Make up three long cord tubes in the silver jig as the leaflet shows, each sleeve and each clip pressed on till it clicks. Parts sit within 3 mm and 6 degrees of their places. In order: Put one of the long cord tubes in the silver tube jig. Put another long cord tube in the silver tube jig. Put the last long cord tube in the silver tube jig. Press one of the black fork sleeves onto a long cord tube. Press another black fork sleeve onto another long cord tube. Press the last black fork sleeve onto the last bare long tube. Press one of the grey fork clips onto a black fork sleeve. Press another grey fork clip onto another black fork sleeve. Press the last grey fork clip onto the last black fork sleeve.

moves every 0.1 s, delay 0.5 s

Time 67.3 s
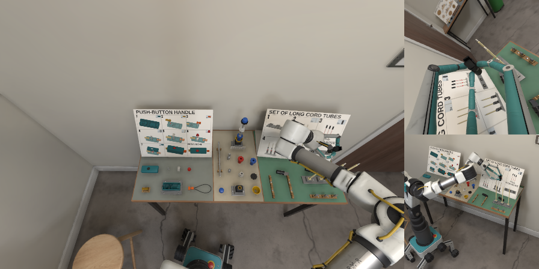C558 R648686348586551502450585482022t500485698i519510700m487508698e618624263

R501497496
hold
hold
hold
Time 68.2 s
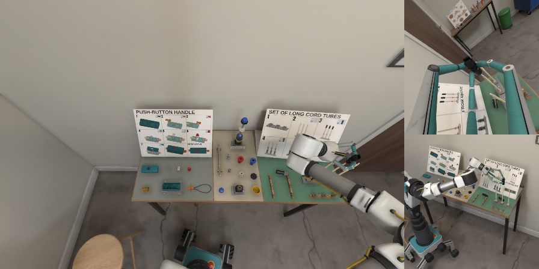C558 R659683336590543502461584462022t500485698i519510700m487508698e624624252

R498504500498498500500
R498509500497497500500e504510500
R498514500e507517499
R498516499e507521501
R499517499e505517502
R499518499
R498522499
R498529499
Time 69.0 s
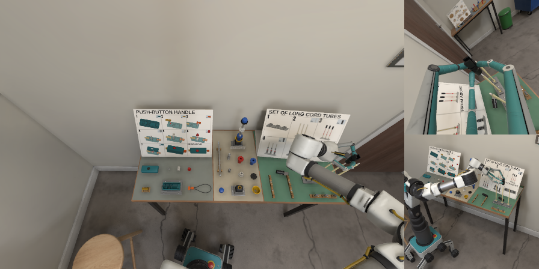C558 R659684336590543503461583461022t500485698i519510700m487508698e625624252

R498541499e503527509
R499552499e504536510
R499560499
R499564499e502544511
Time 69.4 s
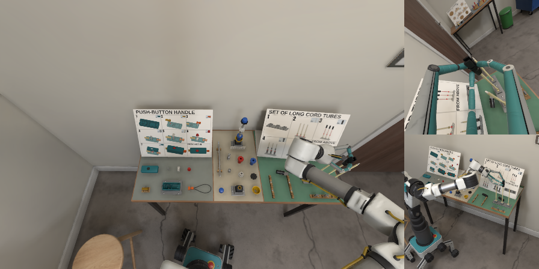C558 R659691336590543504462583459022t500485698i519510700m487508698e626630253

R498565499e501546510
R498562498
R498553498500499500500
R499542499e498530506
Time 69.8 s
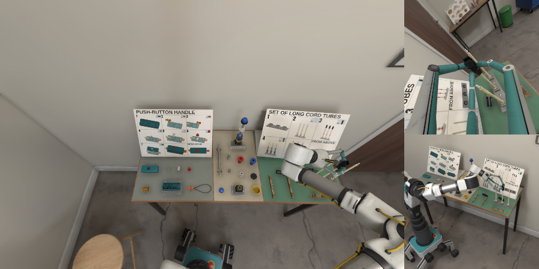C558 R659705336590543503462583459022t500485698i519510700m487508698e627639256

R498531499e499529502
R499524499e499524501
R499515499e499516501
Re500509500
